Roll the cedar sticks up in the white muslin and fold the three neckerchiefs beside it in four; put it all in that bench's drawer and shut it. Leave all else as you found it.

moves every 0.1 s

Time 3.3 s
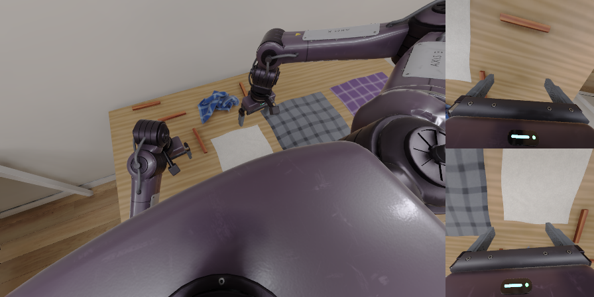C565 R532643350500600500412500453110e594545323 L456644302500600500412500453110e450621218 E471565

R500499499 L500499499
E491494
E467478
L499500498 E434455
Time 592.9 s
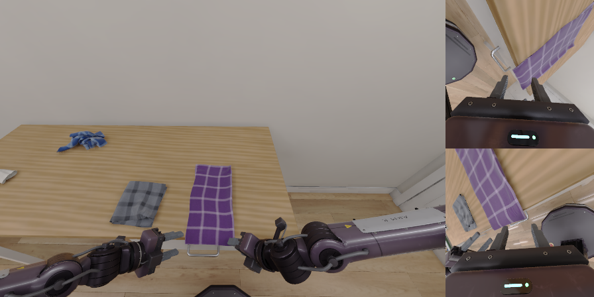C545 R511652289453582533575556465049e616565276 L464654293563567540528433569050e369559239 E500545

R502502496504509514500e520521459 L498505491512506499500
R502503496505508514500e513519467 L499505491512505499500
R500506498507508514500e505522477 L500506494512502499500
R499509500508508513500e497527484 L501508497512499499500
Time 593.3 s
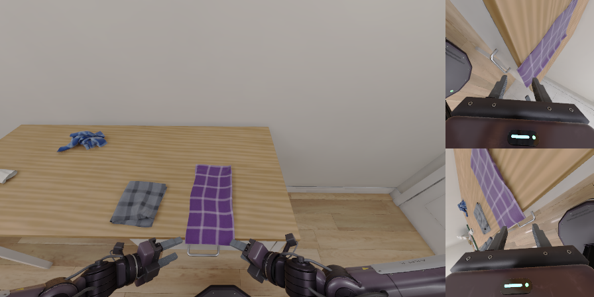C545 R512654288442567547554574461053e622574262 L464657290567557549530420552053e369561239 E500545

R497511501509508511500e494530488 L501509498512497499500
R496512501509508511500e489532491 L501509499512496499500
R496512500509508511500e486532494 L501509499512496498500
R496512500509508511500 L501508499511496498500
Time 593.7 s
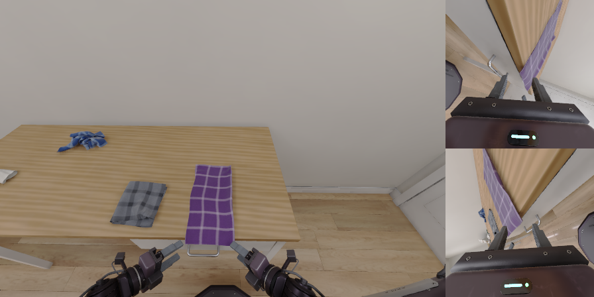C545 R511660288440550562537587466053e618588258 L464662289565545561526411538053e371571244 E500545

R496512501509507510500 L501508499511495499500
R497511500508507509500 L501507499511495499500
R498507499506505507500 L501505499508497499500
R499504499504503505500 L501503499505498499500
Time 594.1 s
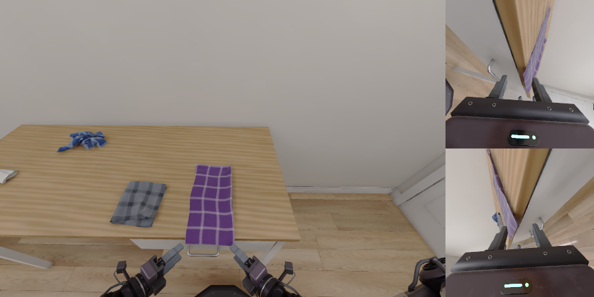C545 R510664289440537571524593472053e611599256 L464664289562536570523407527053e375581247 E500545

hold
hold
hold
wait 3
R500501500
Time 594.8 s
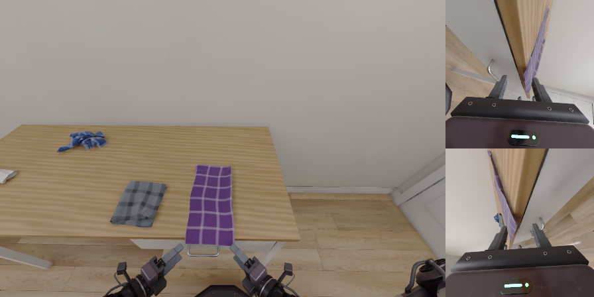C545 R509665289440534573522594474053e610600255 L464665289562534571522406526053e376583247 E500545

hold
hold
hold
R498499502500500500497 L503499502500500500497
R497498505500501500495 L506499506
